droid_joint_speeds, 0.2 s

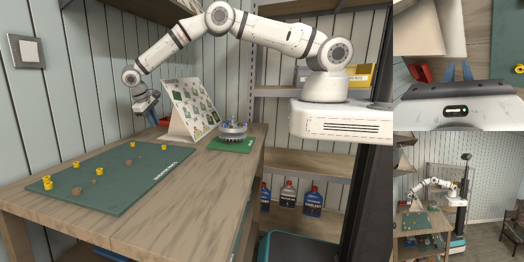R joints -19 66 58 -24 71 35, 708 135 920, -9 -43 -90, 7 89 -44, 18. Torso joints 603. Base. Camera 200 888 1117, 37 -89 -26, -93 -38 -2

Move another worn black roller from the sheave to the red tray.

[-0.34, -0.30, 0.67, -0.20, -0.21, -1.12, 0.84, 0.000, 0.000, 0.000, 0.00]
